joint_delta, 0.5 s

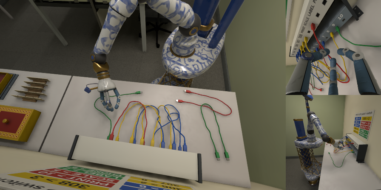R joints 40 43 12 95 65 52 53, 627 -110 952, 56 60 -57, -38 -42 -82, 24, tips 0 -20 147, 17 10 147, -17 10 147. Torso joints 526. Base. Camera 706 168 1566, -32 -28 -90, -56 83 -5

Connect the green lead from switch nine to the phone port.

R501606463307225808418500t500500500i500500500m500500500
